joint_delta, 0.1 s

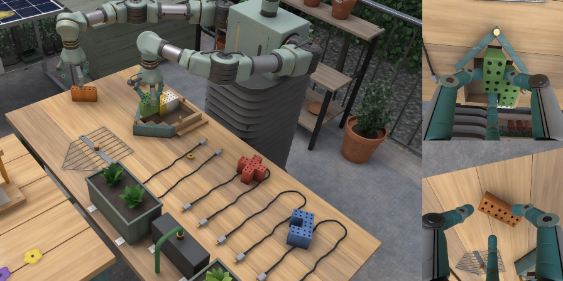R joints 94 38 -98 38 -118 107 5, 629 -456 105, 1 0 -100, -76 65 0, 71, tips 0 -43 146, 37 22 147, -38 22 147. L joints 97 -8 -92 68 -118 109 -14, 498 -126 138, 0 0 -100, 58 -81 0, 37, tips 0 26 147, 22 -12 146, -25 -14 147. Torso joints 287. Base. Camera 1223 887 1053, -55 -51 -67, -73 68 8

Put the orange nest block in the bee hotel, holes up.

R486501506501503485507501t500501500i500500500m500500500 L491510511510499488512485t500490496i492507496m510508496 B500500500
